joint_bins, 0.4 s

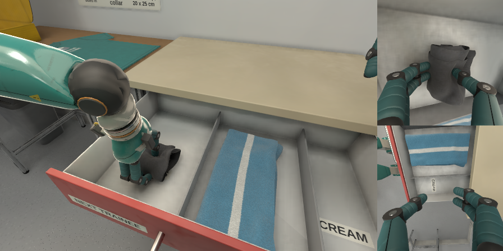R joints 84 52 -65 103 87 -92 68, 454 -129 946, 0 1 -100, 100 -1 0, 51, tips 0 -34 146, 12 34 147, -12 33 147. L joints 49 54 -71 109 -139 68 72, 409 209 697, 26 0 -97, 97 -1 26, 42, tips 0 32 145, 12 -27 146, -12 -27 147. Torso joints 477. Base. Head 20 40. Camera 187 29 1039, 72 26 -64, 34 -94 0

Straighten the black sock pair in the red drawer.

128 128 128 128 128 128 128 103 128 128 128 128 128 128 128 128 128 128 128 128 128 128 128 128 73 128 128 128 128 130 128 128 132 128 128 128 128 128 128 128
